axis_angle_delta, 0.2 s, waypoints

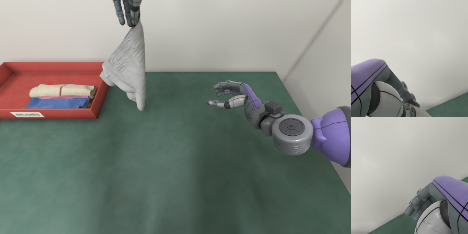R 475 -123 204, 40 83 -39, 91 -41 5, 47, tips 15 15 125, 21 77 125, 4 77 125, -13 77 122. L 533 97 392, 23 13 -97, -94 -22 -25, 0, tips 15 -48 123, 22 -54 127, 5 -45 124, -13 -47 121. Base. Head 0 54. Camera 140 0 550, 59 0 -81, 0 -100 0

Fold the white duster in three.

right position: -0.9 1.7 -1.2; rotation: -0.32 0.74 -0.59 3.1; gripper: 4.6; thumb: 0.0 0.1 0.0; index: 0.0 0.1 0.0; middle: 0.0 0.1 0.0; ring: 0.0 0.0 0.0
left position: 0.1 -0.2 1.4; rotation: 0.56 -0.45 0.69 8.4; thumb: 0.5 -3.3 -2.1; index: -0.4 2.6 -1.3; middle: 0.1 0.9 -0.6; ring: 0.0 -0.1 0.0
base: 0.0 0.0 0.0
head: -0.1 0.0
